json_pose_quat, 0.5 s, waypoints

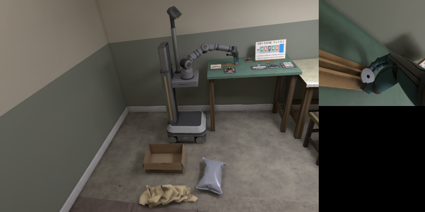R 598 294 21, 0 0 -100, 48 88 0, 36, tips 13 15 105, 20 64 105, 5 63 105. Base. Camera 341 -2062 948, -26 81 -52, 96 21 -16
{"arm": {"position": [0.598, 0.294, 0.021], "rotation": [0.000, -0.249, -0.969, 0.001], "gripper": 0.036, "thumb": [0.013, 0.015, 0.105], "index": [0.020, 0.064, 0.105], "middle": [0.005, 0.063, 0.105]}, "base": [0.000, 0.000, 0.000]}

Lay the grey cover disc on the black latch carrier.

{"arm": {"position": [0.574, 0.246, 0.058], "gripper": 0.021, "thumb": [0.013, 0.022, 0.104], "index": [0.020, 0.060, 0.105], "middle": [0.005, 0.060, 0.104]}}
